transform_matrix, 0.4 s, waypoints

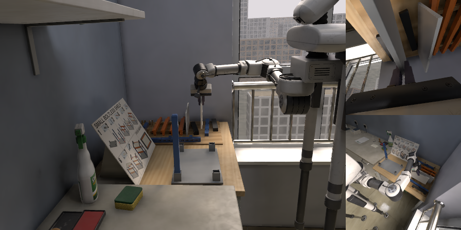R 630 -384 179, 0 -50 -87, 100 1 0, 8. Base. Camera 599 1184 579, 12 -95 -28, -99 -11 -5
matrix: -0.006 1.000 0.005 0.630 0.867 0.007 -0.498 -0.384 -0.498 0.001 -0.867 0.179; gripper: 0.008
base: 0.000 0.000 0.000

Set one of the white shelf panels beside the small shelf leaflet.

matrix: 0.161 0.967 0.198 0.634 0.841 -0.029 -0.541 -0.246 -0.517 0.253 -0.818 0.197; gripper: 0.000
